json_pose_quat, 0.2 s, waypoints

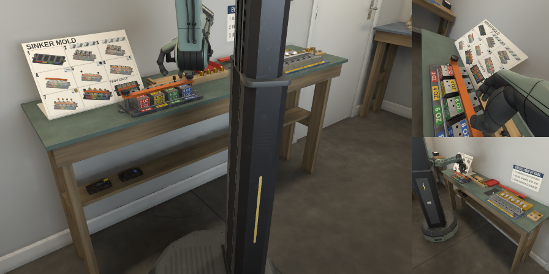R 124 -453 980, 3 -1 -100, 94 -34 3, 46, tips 19 24 148, 31 88 150, 8 89 150, -13 48 80. Base. Camera 126 900 1420, -9 -87 -49, -99 11 -1
{"arm": {"position": [0.124, -0.453, 0.980], "rotation": [0.014, 0.817, 0.576, 0.009], "gripper": 0.046, "thumb": [0.019, 0.024, 0.148], "index": [0.031, 0.088, 0.150], "middle": [0.008, 0.089, 0.150], "ring": [-0.013, 0.048, 0.080]}, "base": [0.000, 0.000, 0.000]}

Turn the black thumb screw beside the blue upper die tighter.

{"arm": {"position": [0.092, -0.472, 0.980], "rotation": [0.008, 0.738, 0.675, 0.009]}, "base": [0.000, 0.000, -0.001]}
